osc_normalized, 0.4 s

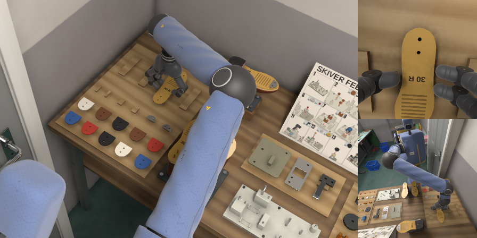R 932 -68 30, -1 0 -100, 28 96 0, 50, tips 0 -37 160, 15 36 162, -15 36 162. Base. Camera -167 -329 1384, 58 10 -81, 28 -96 8

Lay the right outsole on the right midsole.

[-0.003, -0.003, -0.056, 0.000, 0.000, 0.000, 0.34, 0.000, 0.000, 0.000, 0.000, 0.000, 0.000, 0.000, 0.000, 0.000, 0.000, 0.000, 0.000]
